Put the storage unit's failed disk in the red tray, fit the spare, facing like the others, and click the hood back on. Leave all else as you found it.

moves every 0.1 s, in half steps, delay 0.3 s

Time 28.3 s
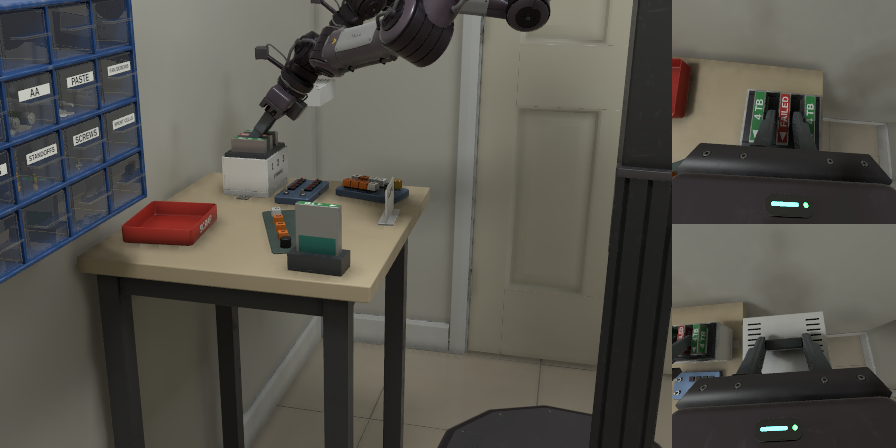C518 R482576718440579516527500596049e603535712 L457598665442580516526500597023e531535578

hold
L501498499
hold
hold
hold
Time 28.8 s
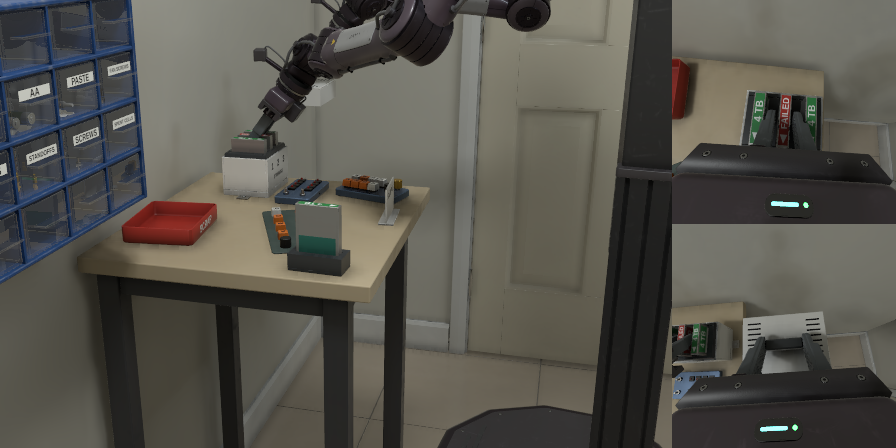C518 R482576718440579516527500596049e603535712 L457599665442580516526500596023e531535578

hold
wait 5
L501498496
hold
hold
hold
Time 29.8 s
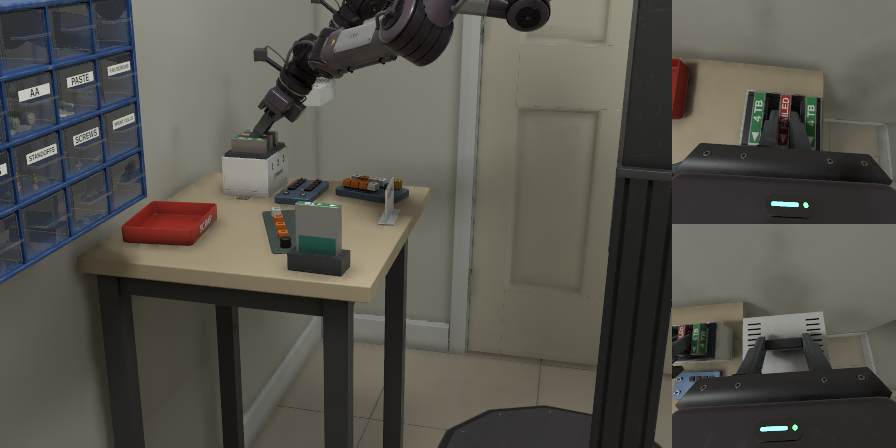C518 R482576718440579516527500596049e603535712 L457599665442580516526500596014e531535578

L501482496
L501464496
L500438497
L500418497
L501402496
L500400492
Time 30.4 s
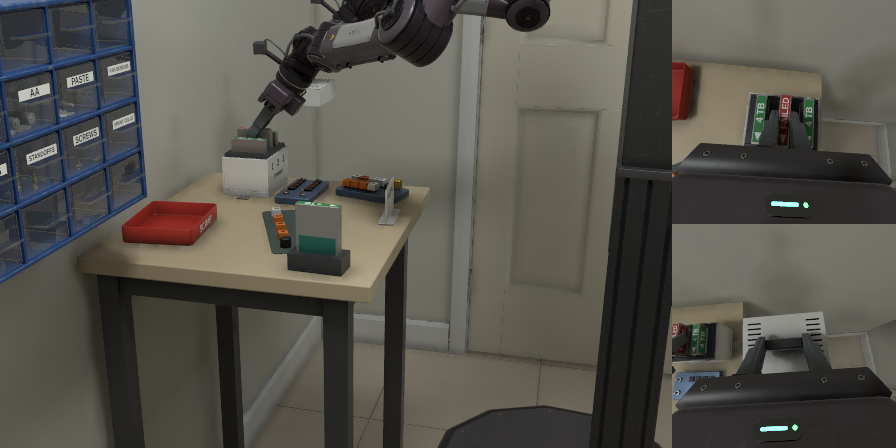C518 R482576718440579516527500596049e603535712 L457589665442580516526500596014e530534576

L490414478
L482436460
L472462435e514512475
L462482417501498501500e518514468
L458496406
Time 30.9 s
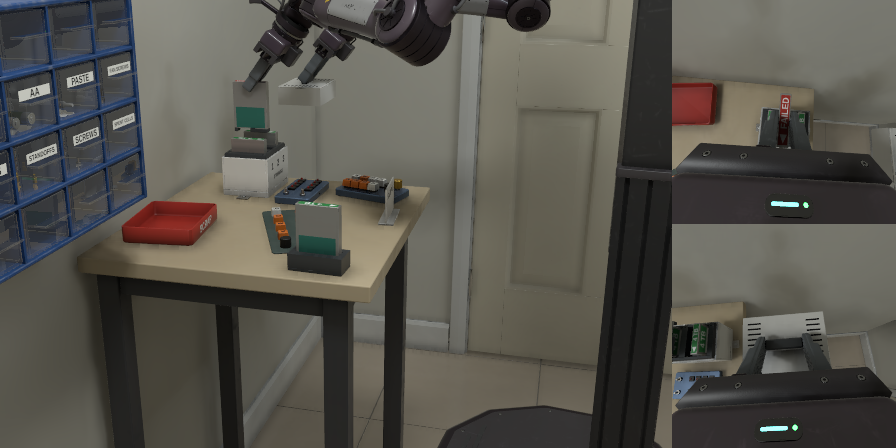C518 R482576718440579516527500596049e603535712 L455568660442580516526500597014e530534572

L457498405500498500500
L458500406500498500500
L458502409
L460504407499498501500e510504480
L460504407e509502484
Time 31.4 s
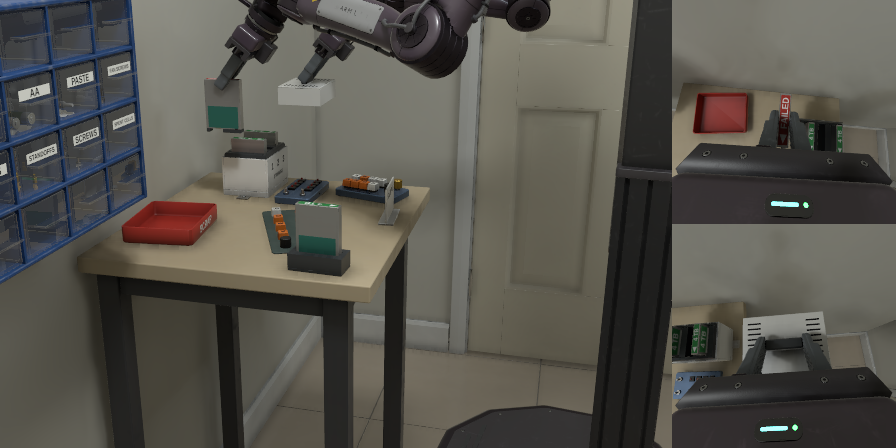C518 R482576717440579516527500596049e603535712 L442567633442580516525499597014e536538562

L460514410500498500500
L461526411
L465544420500498500500
L470560432
L479570452e496496486
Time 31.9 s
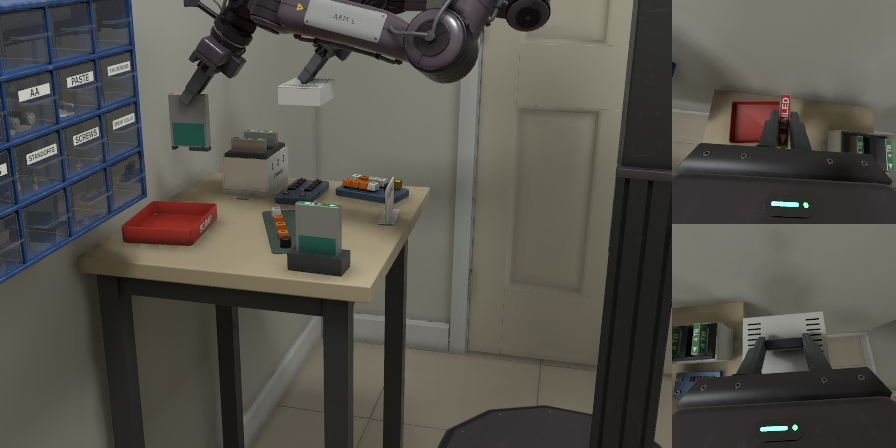C518 R482576717440579516527500596049e603535712 L430572608441580514523499597014e538538555

L490572469499498501500
L499558489
L503536497
L503514500
hold
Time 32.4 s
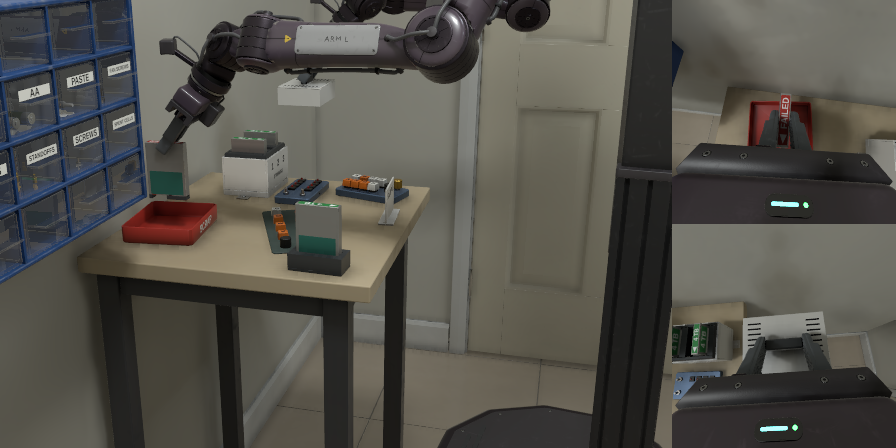C518 R482576717440579516527500596049e603536712 L425591599441580513522500597014e538537551

L504496501
hold
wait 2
L503496503
hold
L504496501
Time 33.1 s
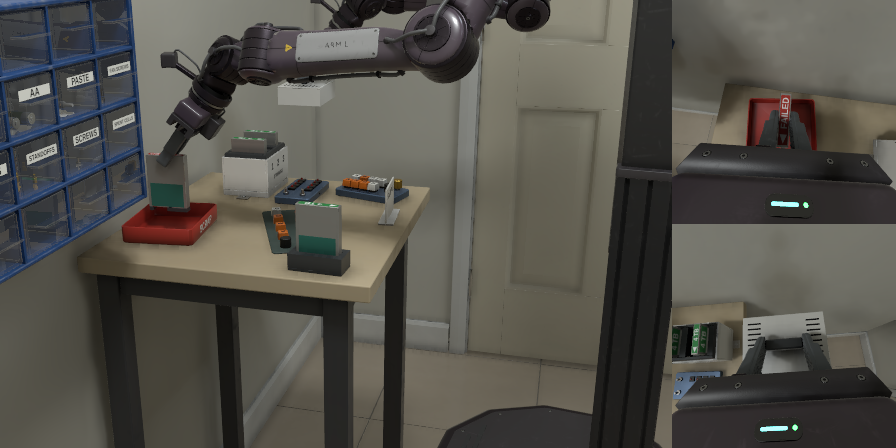C518 R482576717440579516527500596049e603536712 L425592599441580513522500597014e538537551

hold
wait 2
L503506500
L503518500
L503528500501500501500
L501530499
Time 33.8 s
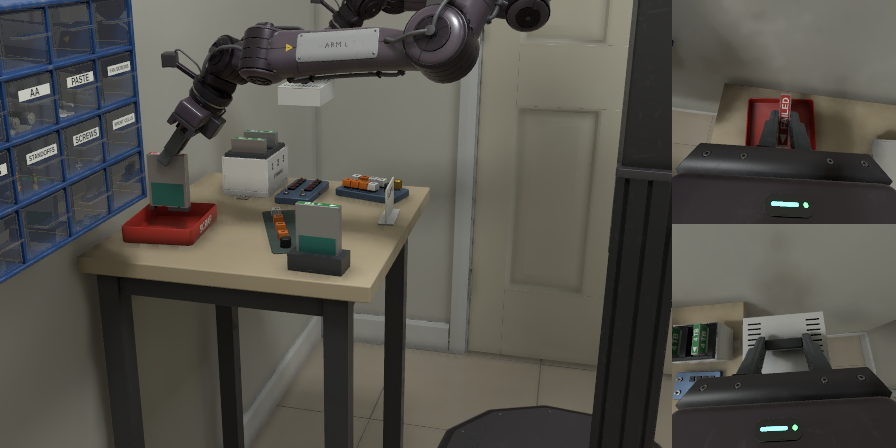C518 R482576717440579516527500596049e603536712 L425593599441580513522500597014e538537551

L503526500
L503516500500500500520
L503506500
hold
hold
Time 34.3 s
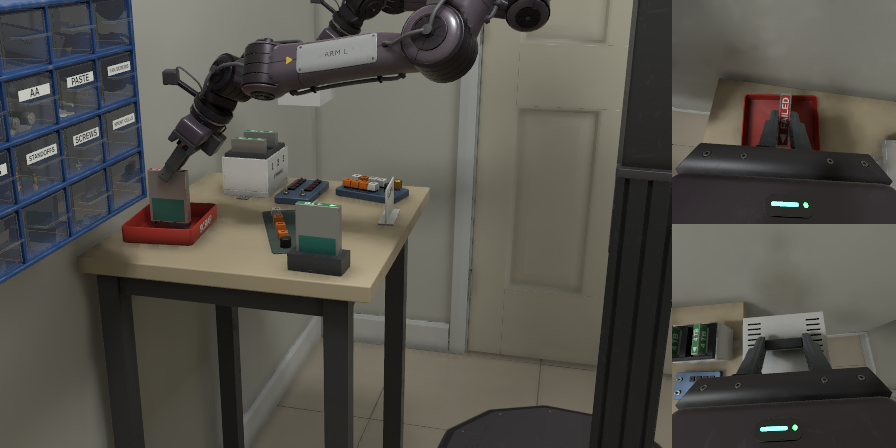C518 R482576717440579516527500596049e603536712 L425600599441580514522500597014e537537552

hold
hold
hold
hold
hold
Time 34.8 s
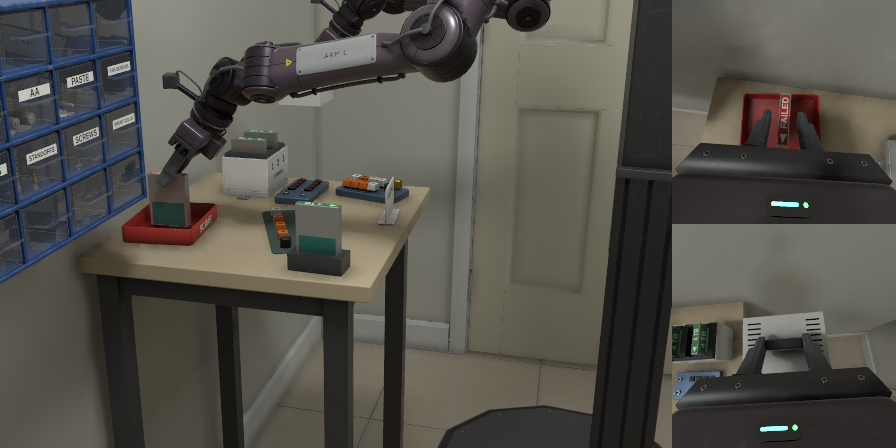C518 R482576717440579516527500596049e603536712 L425601599441580514522500597034e537537552

hold
hold
hold
L513486498e507504501
L524472494e518508492
L539454489e529508477
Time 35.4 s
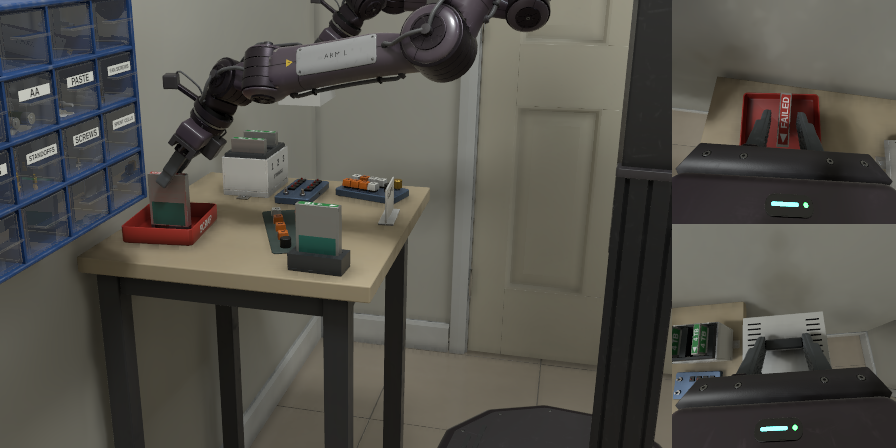C518 R482576717440579516527500596049e603536712 L425601599441580514522500597034e537537552

L553440483e539510468
L568446470500502500500e553510462
L580462456500502497500e563508457
L585480447498502496500e569504457
L585492442498504496500e573500458
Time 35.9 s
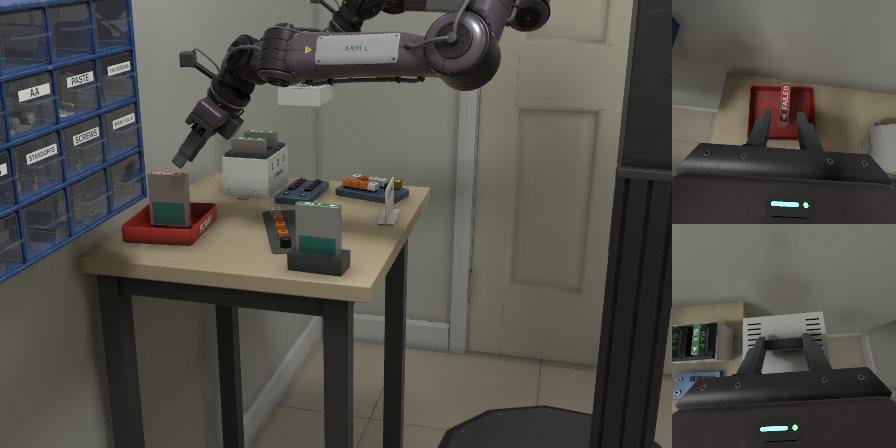C518 R482576717440579516527500596049e603536712 L439588594441580514523500597034e548540544

L585496439500504497500e576494458
L587496439500504497500e577488459
L587498439498504496500e577482462
L586498440498504496500e576476463
L586498440498504496500e578470468
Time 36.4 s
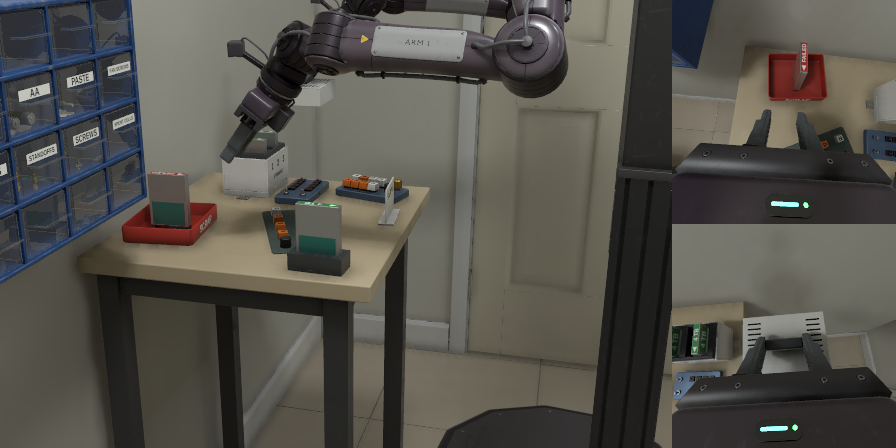C518 R482576717440579516527500596049e603536712 L461586579444581515526500597034e570539531

L586496440498504496500e581466470
L588496442e582460474
L586498443500502497500e580456480
L581498443498504496500e573454488
L572496449498504496500e565456494
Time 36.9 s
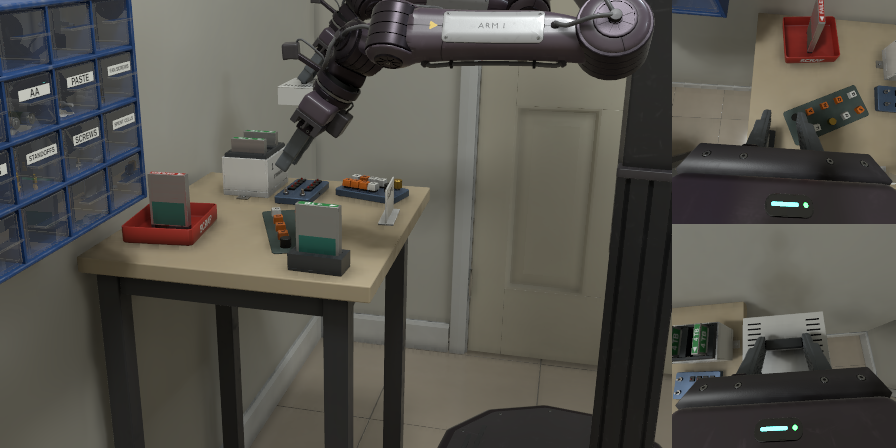C518 R482576717440579516527500596049e603536712 L484585563447583516529500596034e594529522

L555498463
L534500477
L518500489
L505498497500502500500
hold
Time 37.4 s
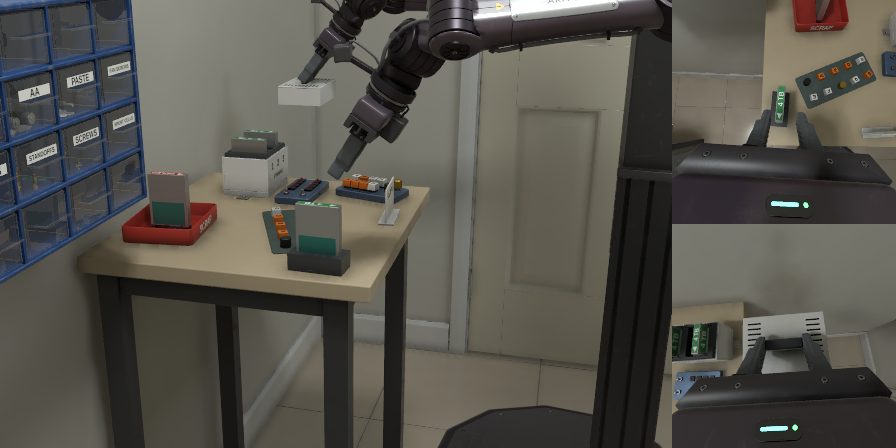C518 R482575717440579516527500596049e602535712 L501584551449585517532500595034e610519520

hold
hold
hold
L497508500
L489520503
L478534504
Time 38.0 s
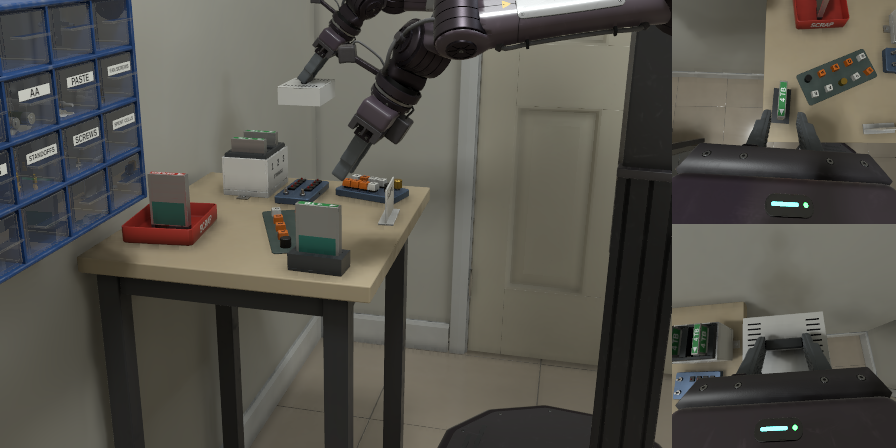C518 R482575717440579516527500596049e602535712 L501584550450585517532500595034e611518520

L471546506
L471548509
L474544508
L482534505e478524512
L490522505e485518511
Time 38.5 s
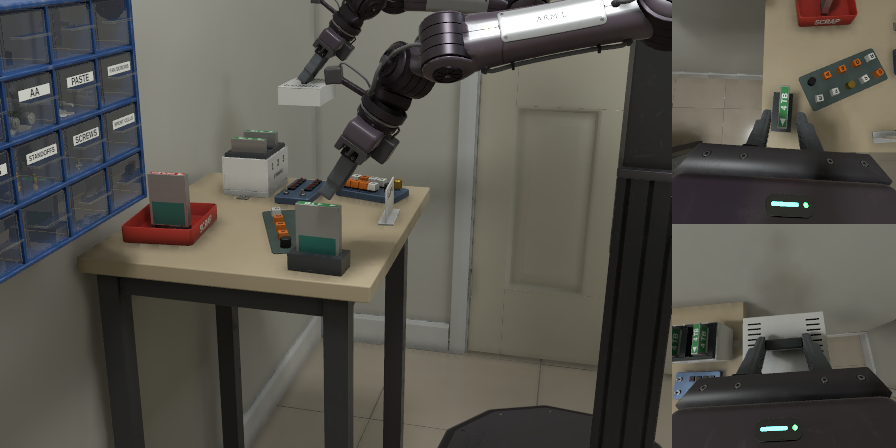C518 R482576717440579516527500596049e602535712 L494596552450585517533500595034e604524521

L496510504499498501500
hold
L503498500500500500500
L501498499500500500466
hold
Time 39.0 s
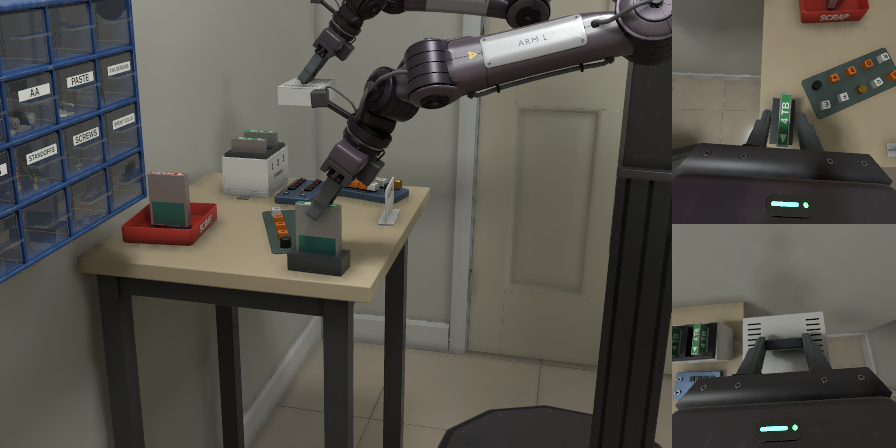C518 R482576717440579516527500596049e603536712 L491601553449585517532500595034e601527523

hold
hold
hold
hold
hold
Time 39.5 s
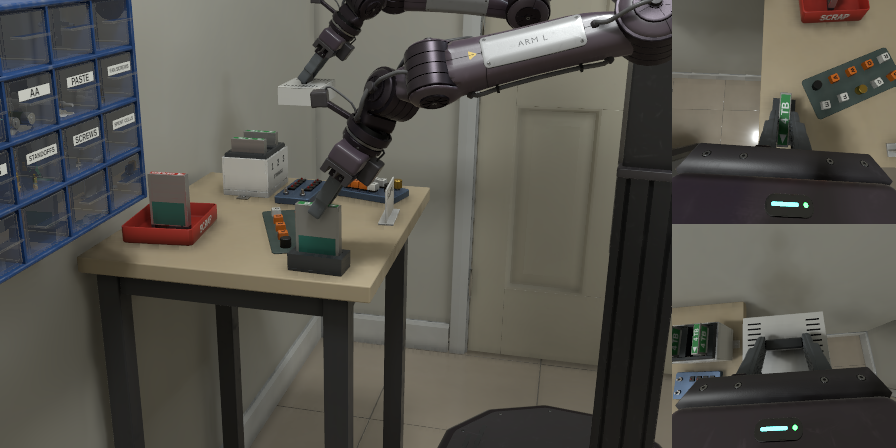C518 R482576717440579516527500596049e602536712 L491601553449585517532501595014e600527523

hold
L501482501
L501462501
L501434501
L502410504e494490486
L497400519e479496487
L491404537e457504485
L482420562
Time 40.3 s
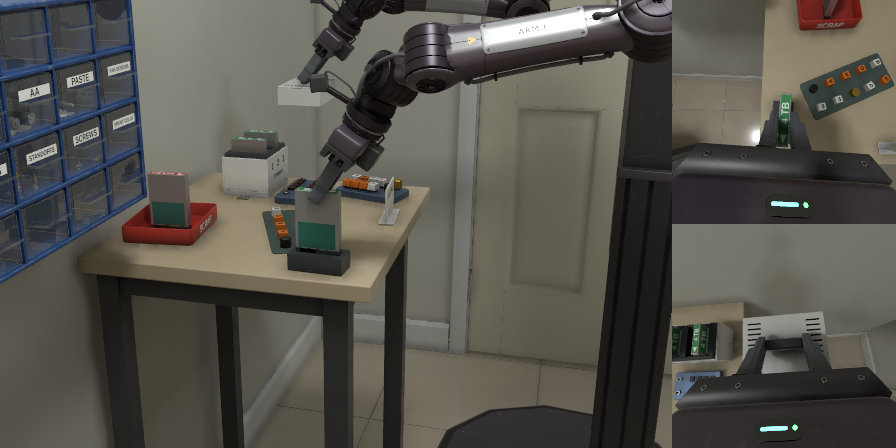C518 R482576717440579516527500596049e603536712 L491590553450585517532500595014e601525520

L476442583500498500500
L471464595
L471482601e401536526
L473492602e408542546
L473496605501498501500e414542563
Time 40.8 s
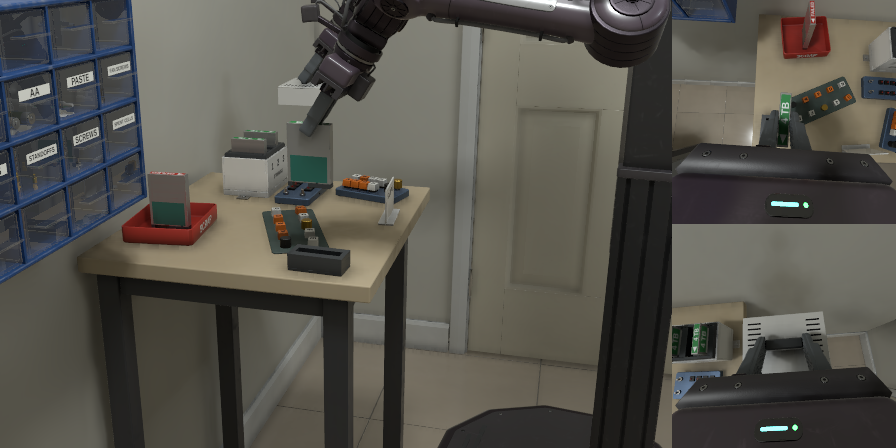C518 R482576717440579516527500596049e603535712 L485569572450585516531501595014e581529518

L473496605e422540575
L471496603e429534582
L471496603e436524580
L471496603500498500500e437512573
L473496602e434500564
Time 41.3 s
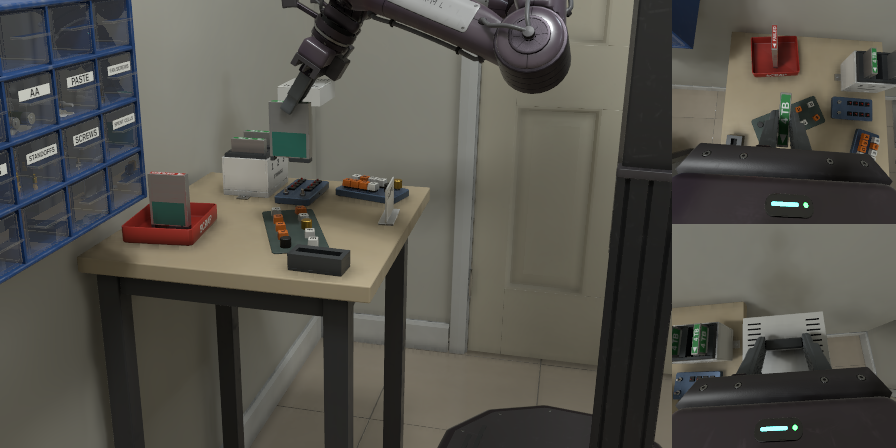C518 R482576717440579516527500596049e603536712 L477569600449585515530501595014e559540535

L473496602503498500500e432492557
L473496602e432486557
L471496601e431480559
L470496602e433474563
L471496601501498501500e437468567
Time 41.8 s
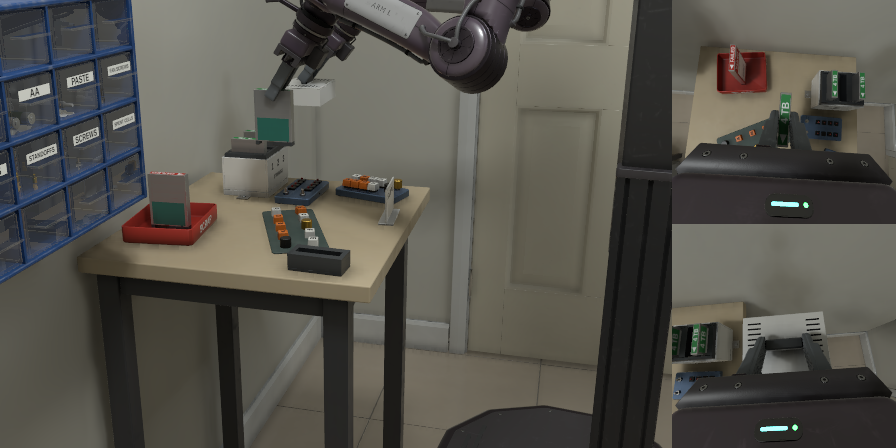C518 R482576718440579516527500596049e603535712 L469568627449585514528501596014e541540554

L473498599e444462571
L474500595
L480512576
L487528550
L494536524
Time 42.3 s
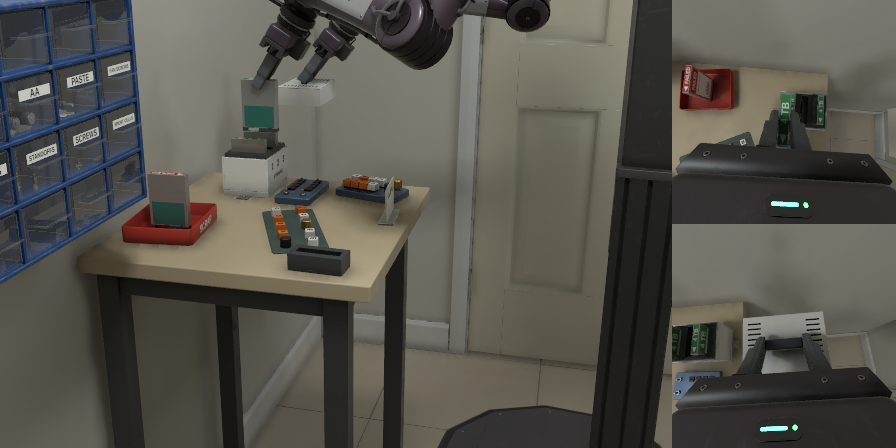C518 R482576718440579516527500596049e603535712 L460569655449585513527501596014e526531573

L499534504501498499500
L501520496
hold
L503498497501500501500
hold
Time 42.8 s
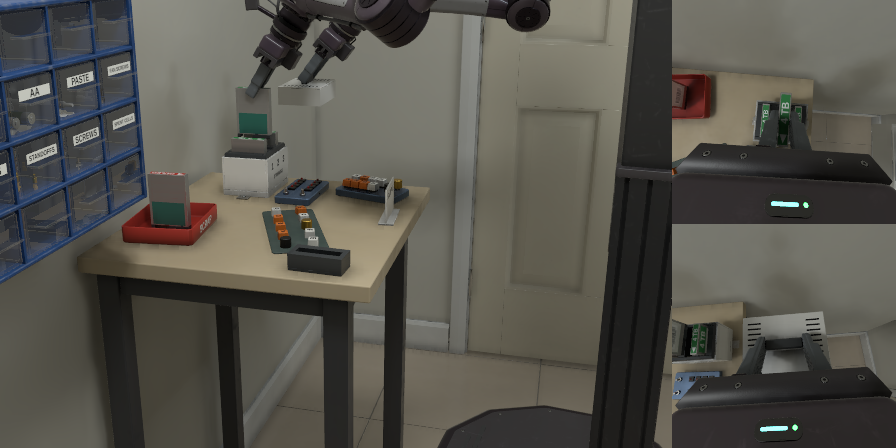C518 R482576718440579516527500596049e603536712 L457577665449585513526501597014e522527578

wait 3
L501496496
L503498494
L503498494
hold
hold
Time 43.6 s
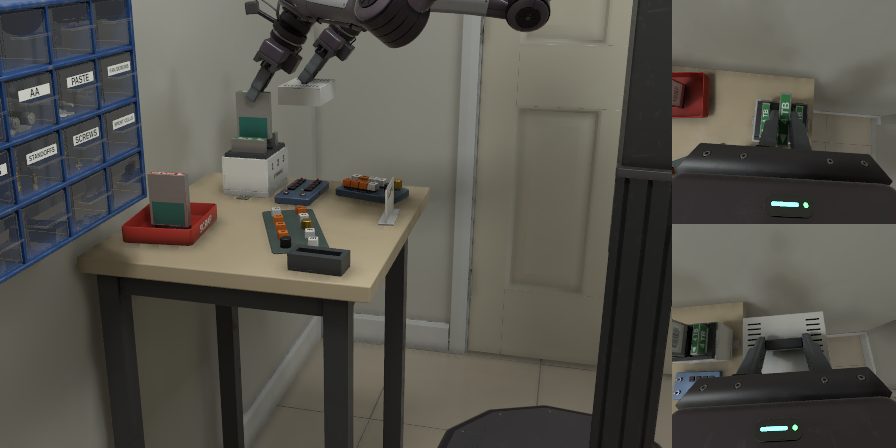C518 R482576718440579516527500596049e603536712 L457577665449585514526500597014e522527577

L501508499
L501522499
L501532499
L501536499
L503548497
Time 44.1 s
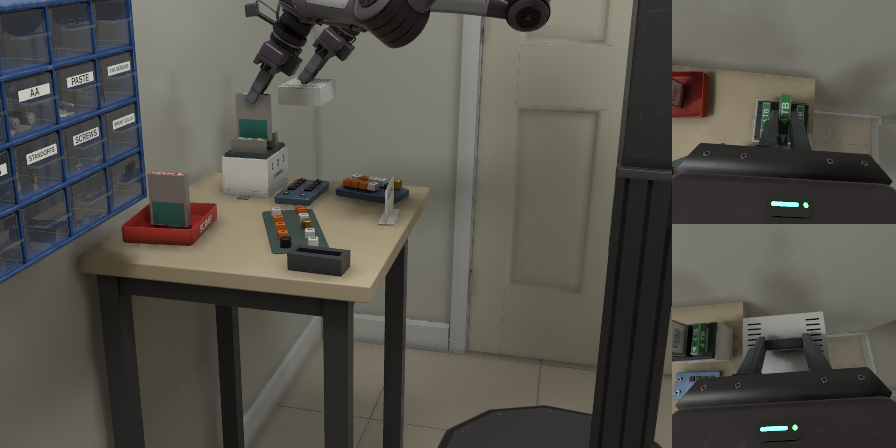C518 R482576718440579516527500596049e603536712 L457580665449585513526500597014e522527577

L503558497
L503554497
L503542497
L503532497
L503522497
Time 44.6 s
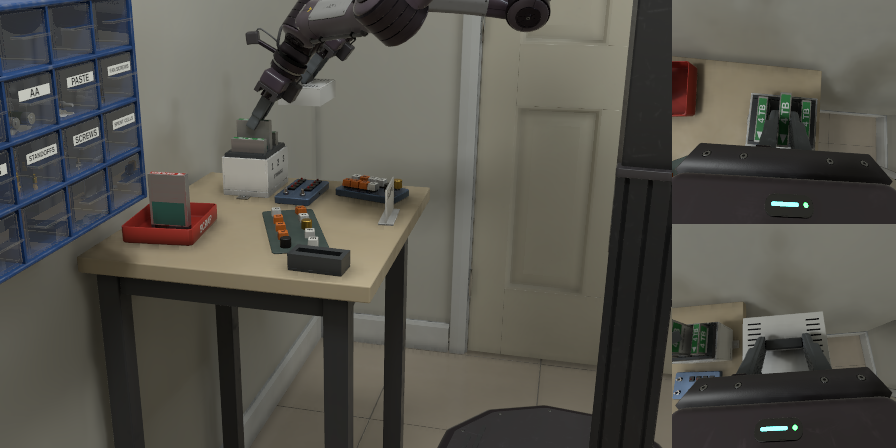C518 R482576718440579516527500596049e603536712 L457595665449585513526501597014e521527578

L503508497
L503504497
hold
hold
L503500497
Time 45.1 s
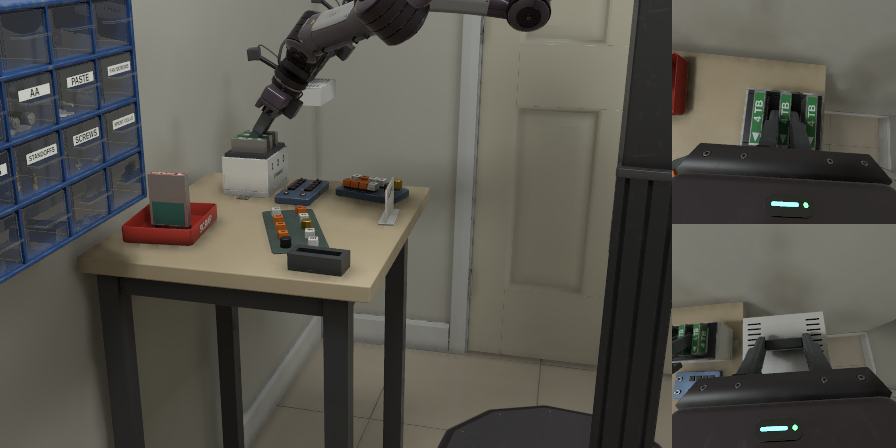C518 R482576718440579516527500596049e603535712 L457599665448584514526500597014e522527579

L503498497499502499510
L503498497499502499509
L503498497500500500500
hold
hold
hold
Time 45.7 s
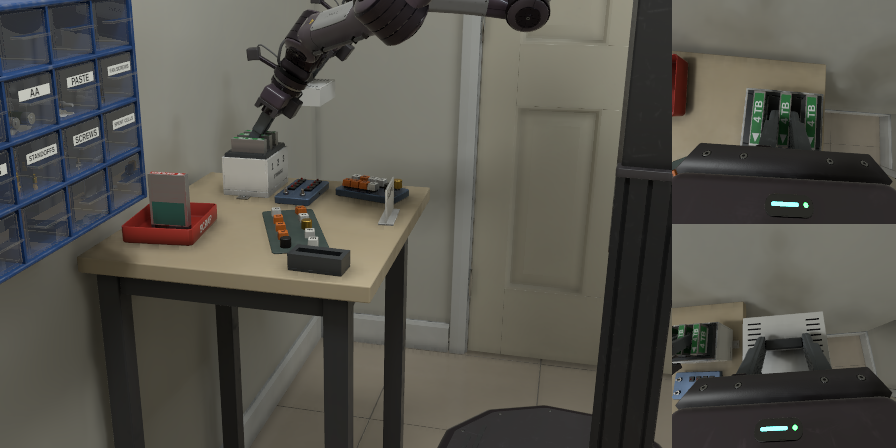C518 R482576718440579516527500596049e603536712 L457599665448585514527501596014e522527579

R501498496 L503496497
R496496483 L510482495
R487496467 L521466492
R474496442 L533450484e511514472
R465494420 L537440471
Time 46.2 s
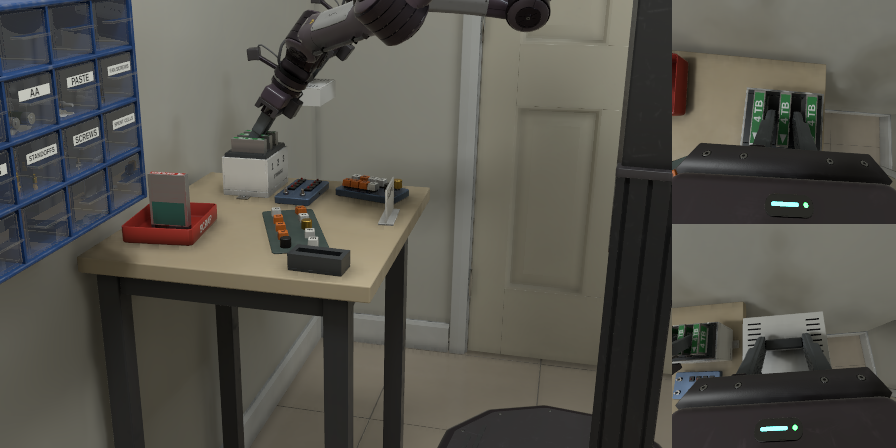C518 R481576716440579516527501596049e603536712 L458597665448585513527501596023e522527578

R460494407 L530448443
R457494402e446500467 L520464418500500500540
R455494400e443496462 L512474400500500500540
R455494400e439490464 L508476392500500500540
R455494403e437486462 L508478389499500499540
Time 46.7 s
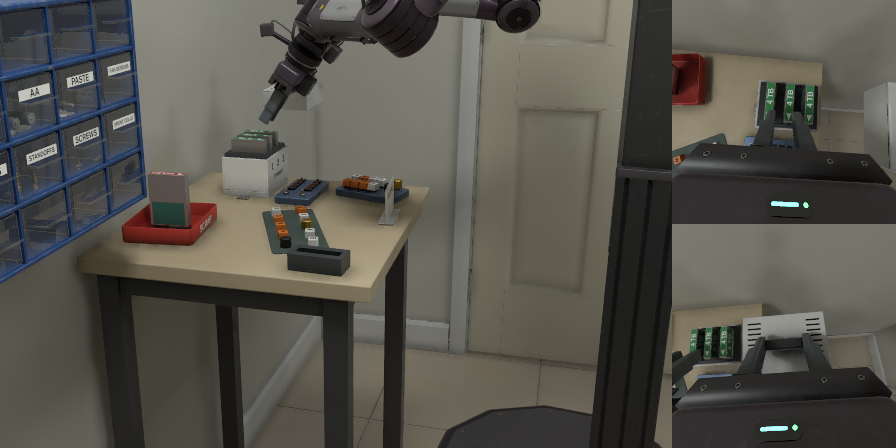C518 R471575695440579516527500596049e591536706 L466584653448584514527501596023e526532563

R460496407e440484456 L510480390499498499540
R466502421 L509480395500498500540
R474514439 L508482405500500500540
R485524465 L508486429499500499540
R495528488 L506492454499500499540
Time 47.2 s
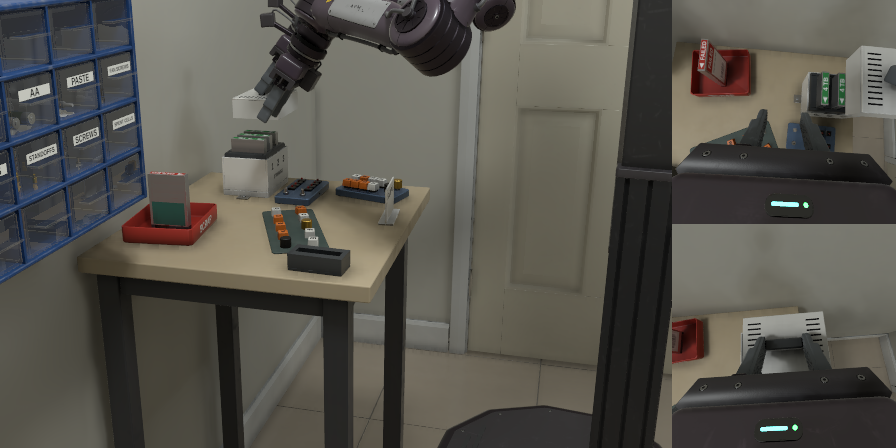C518 R460574671441579516527500596049e576532695 L467579626448585514526500596059e536533540

R503518500 L503496481500500500540
R504504504499500501500 L503498497500500500530
hold
L503498500
hold
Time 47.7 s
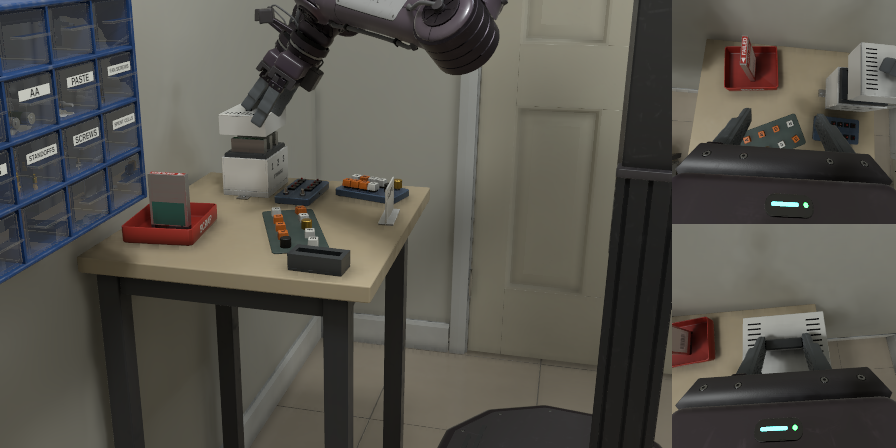C518 R456580665440579516527500596049e573531692 L468576612449585514527500596102e540530532

hold
R503498500
hold
hold
hold
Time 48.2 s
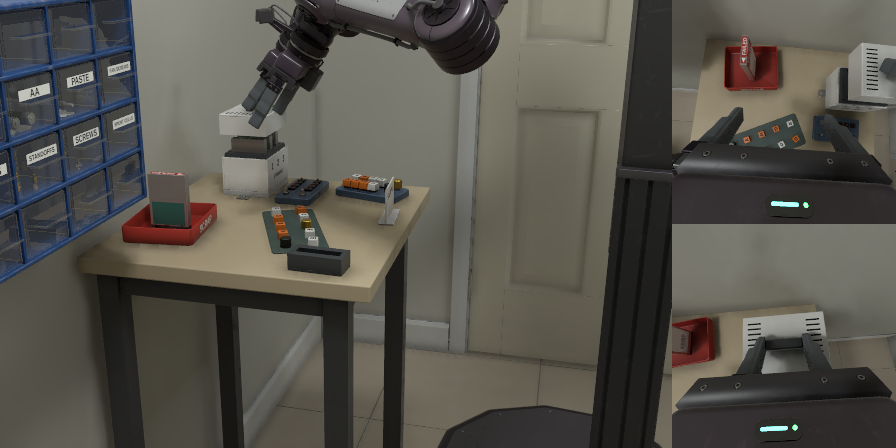C518 R457580665440578516527501596049e573531692 L468576612449585514527500596110e540531532

hold
R503498503 L503498503
R504498504
L503498503
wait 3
R503512500
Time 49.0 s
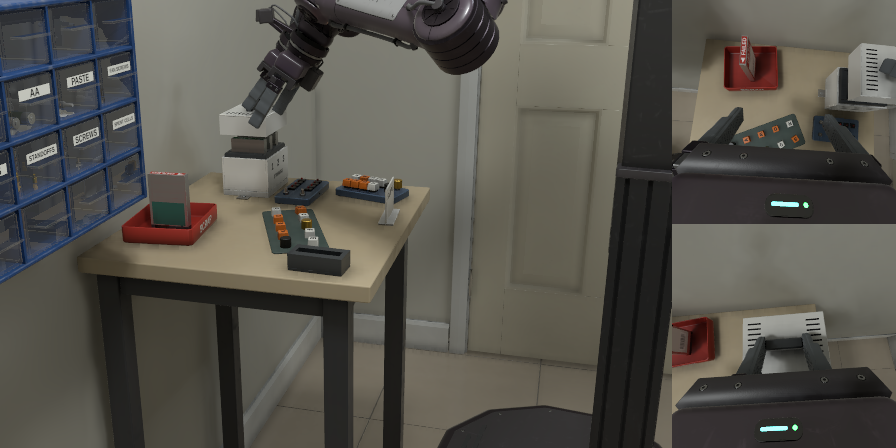C518 R457580665440578516527501596049e573531692 L468576613449585514527500596110e540531532

R504526501
R504540501
R503546503
R503542500
R503532500
R504526501
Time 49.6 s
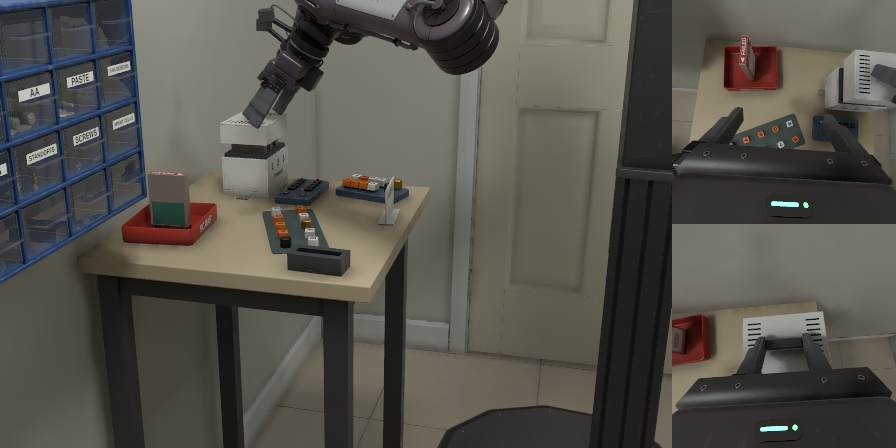C518 R457589665440579516527500596049e572531691 L468576612449585514527500596110e540531532

R504532501
R504534501
hold
R504524501
R504514501 L499500501
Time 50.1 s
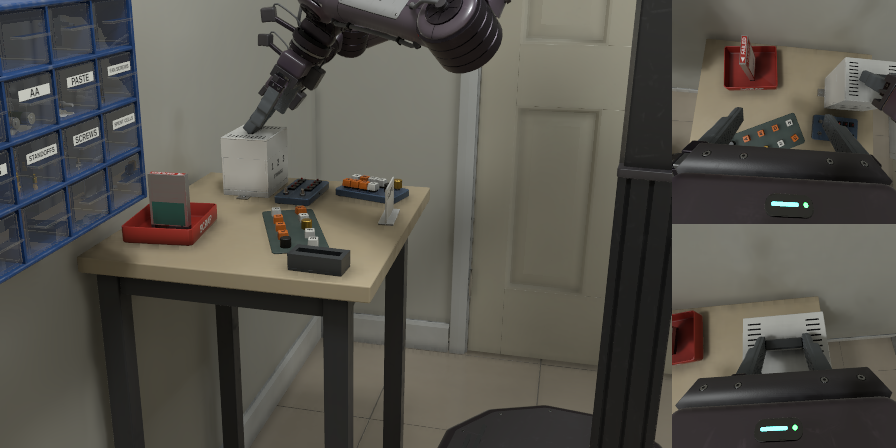C518 R457592665439577517527501596049e571530690 L469576612449585514527500596110e540530533

R504502501e504504496
R504494501e503502494
R504492501e497500495
hold
hold
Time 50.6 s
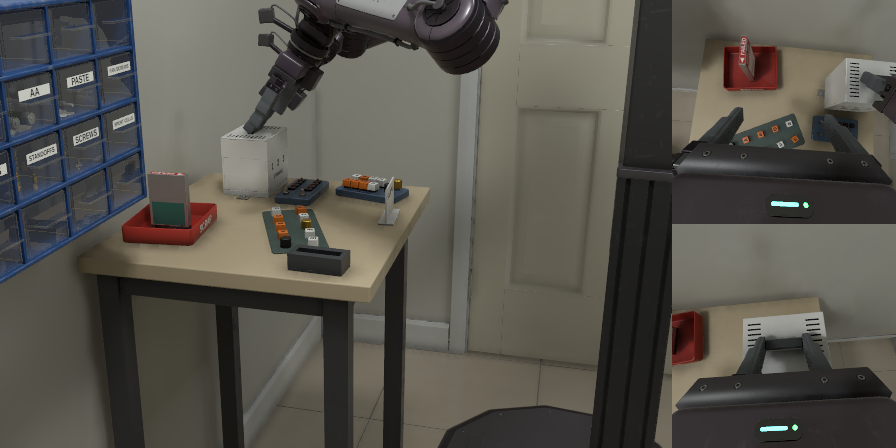C518 R457592665439578517527501596049e573531691 L468576613449585514527500596110e540531533

hold
R503494500
R503496500500498497521
R503498500
hold
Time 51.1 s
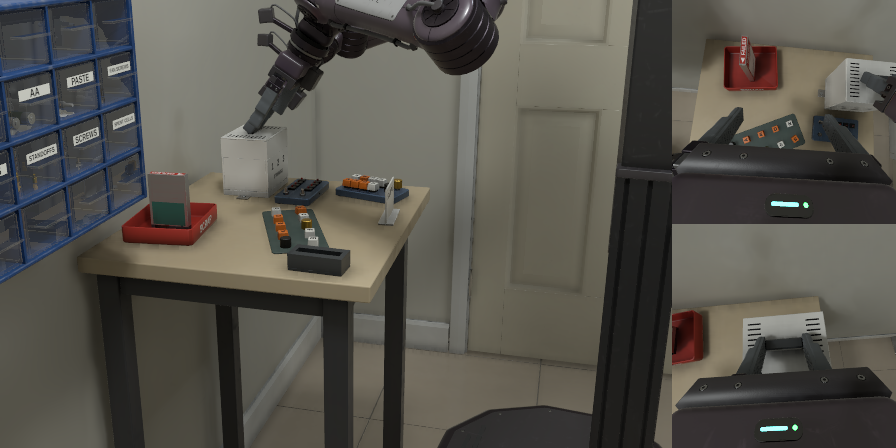C518 R457592665440578516527500596049e573532691 L468576613449585514527500596110e540531533

hold
hold
R504500501500500500500
R506498503
R513490501
